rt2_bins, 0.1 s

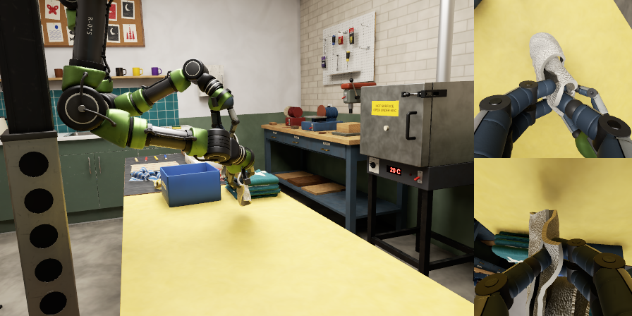R 452 -132 954, 31 63 -71, -95 24 -20, 0, tips 0 -7 146, 12 5 147, -12 4 148. L 457 -61 1103, 18 -4 -98, 48 -87 12, 0, tips 0 8 146, 12 -6 147, -12 -6 147. Base. Camera -110 -1109 1227, 49 86 -17, 86 -50 -4

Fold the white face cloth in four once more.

0 129 128 132 120 124 133 255 128 128 128 128 128 128 128 128 128 124 132 128 128 127 119 255 128 128 128 128 128 128 128 128 128 128 128 128
